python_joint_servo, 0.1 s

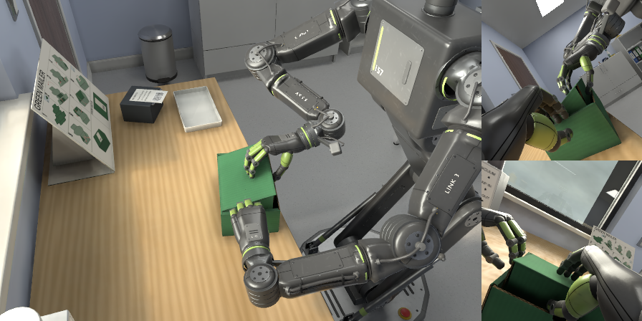R joints 64 16 -109 121 -10 -107 118, 419 3 912, 54 12 -83, 84 -19 51, 45, tips 15 14 125, 21 72 125, 4 77 125, -12 77 122, -27 70 109. L joints 41 26 -36 52 125 -90 -96, 474 111 885, -16 -71 -68, 7 68 -73, 16, tips 16 -31 125, 21 -62 125, 4 -63 126, -12 -62 121, -27 -64 110. Torso joints 455. Base. Camera 684 717 1641, -21 -72 -66, -96 29 -1
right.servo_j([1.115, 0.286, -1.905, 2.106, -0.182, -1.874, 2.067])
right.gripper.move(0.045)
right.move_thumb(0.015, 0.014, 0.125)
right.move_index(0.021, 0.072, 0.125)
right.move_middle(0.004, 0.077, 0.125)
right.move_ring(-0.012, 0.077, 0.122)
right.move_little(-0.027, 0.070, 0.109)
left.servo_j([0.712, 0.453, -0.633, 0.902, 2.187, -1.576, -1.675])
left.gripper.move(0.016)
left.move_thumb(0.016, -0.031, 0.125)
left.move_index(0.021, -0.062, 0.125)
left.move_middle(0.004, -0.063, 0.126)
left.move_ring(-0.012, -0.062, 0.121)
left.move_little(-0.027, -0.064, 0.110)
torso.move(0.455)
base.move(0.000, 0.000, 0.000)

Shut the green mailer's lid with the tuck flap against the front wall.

right.servo_j([1.114, 0.287, -1.896, 2.101, -0.166, -1.869, 2.064])
right.gripper.move(0.030)
right.move_thumb(0.015, 0.017, 0.125)
right.move_index(0.021, 0.070, 0.125)
right.move_middle(0.004, 0.074, 0.125)
right.move_little(-0.027, 0.071, 0.109)
left.servo_j([0.712, 0.453, -0.641, 0.889, 2.172, -1.568, -1.671])
left.gripper.move(0.001)
left.move_thumb(0.015, -0.031, 0.125)
left.move_middle(0.005, -0.046, 0.119)
left.move_ring(-0.012, -0.063, 0.121)
